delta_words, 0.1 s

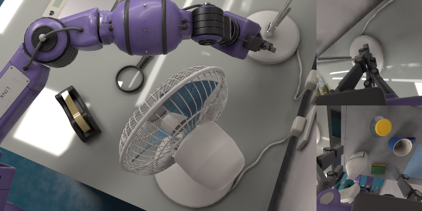R -182 651 -183, 0 100 0, -39 0 -92, 128. L 157 851 498, 57 79 22, -45 53 -72, 0. Camera 1769, -13 92 37, 99 14 0

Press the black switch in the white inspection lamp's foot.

R right 0 L left 1 down 4 away 1 open 1
